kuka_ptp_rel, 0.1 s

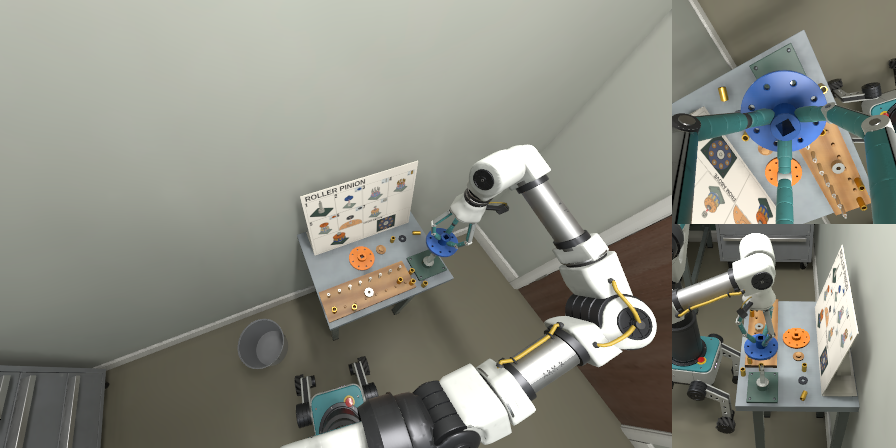R joints -26 106 57 93 -76 109 67, 473 -441 1027, 0 0 -100, -64 77 0, 22, tips 0 -17 198, 16 9 199, -14 9 199. Torso joints 218. Base. Camera 194 -26 1724, 50 -12 -86, -24 -97 -1

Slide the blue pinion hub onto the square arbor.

PTP_REL {A1 -0.56, A2 -0.95, A3 -0.87, A4 1.15, A5 -0.76, A6 -1.40, A7 0.18}
GRIP(7.7)
